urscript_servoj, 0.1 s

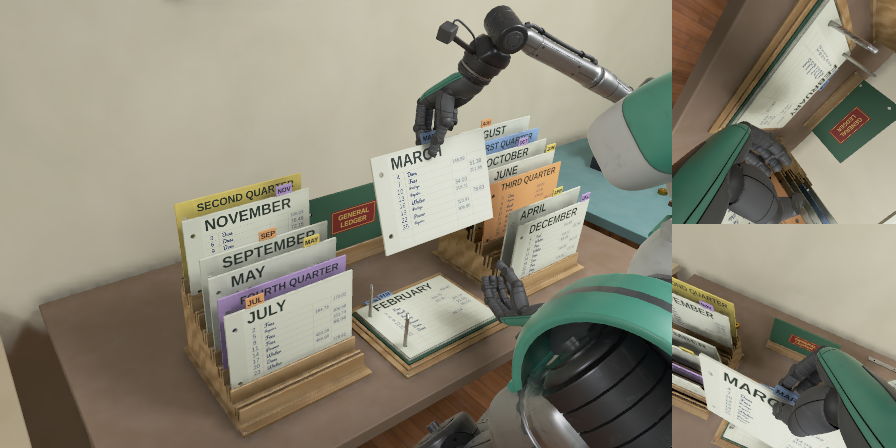R joints 112 50 -74 104 90 -92 76, 490 -129 381, -14 35 -93, 95 -22 -23, 0, tips 14 41 124, 21 54 124, 1 52 124, -10 42 56, -22 42 51. L joints 38 -2 -92 100 -43 -79 -108, 371 -217 134, 82 -40 41, -42 8 90, 34, tips 15 -22 124, 21 -71 126, 4 -72 125, -12 -72 122, -27 -74 109. Torso joints 258. Base. Camera -27 659 738, 60 -64 -48, -72 -69 2
servoj([1.9627, 0.8786, -1.2929, 1.8188, 1.5696, -1.6007, 1.3227]) # right
rq_move(255) # right
set_thumb([0.014, 0.041, 0.124]) # right
set_index([0.021, 0.054, 0.124]) # right
set_middle([0.001, 0.052, 0.124]) # right
set_ring([-0.010, 0.042, 0.056]) # right
set_little([-0.022, 0.042, 0.051]) # right
servoj([0.6625, -0.0296, -1.6128, 1.7447, -0.7548, -1.3711, -1.8822]) # left
rq_move(165) # left
set_thumb([0.015, -0.022, 0.124]) # left
set_index([0.021, -0.071, 0.126]) # left
set_middle([0.004, -0.072, 0.125]) # left
set_ring([-0.012, -0.072, 0.122]) # left
set_little([-0.027, -0.074, 0.109]) # left
set_torso([0.258])
set_base([0.000, 0.000, 0.0000])

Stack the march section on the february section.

servoj([1.9289, 0.8456, -1.2991, 1.6574, 1.6705, -1.6622, 1.2343]) # right
set_thumb([0.016, 0.070, 0.110]) # right
set_index([0.020, 0.040, 0.118]) # right
set_middle([0.005, 0.041, 0.118]) # right
set_ring([-0.011, 0.043, 0.056]) # right
set_little([-0.021, 0.042, 0.051]) # right
servoj([0.6912, 0.0321, -1.6445, 1.7508, -0.9137, -1.3488, -1.8087]) # left
set_thumb([0.015, -0.023, 0.124]) # left
set_ring([-0.013, -0.072, 0.122]) # left
set_base([0.000, 0.000, -0.0002])
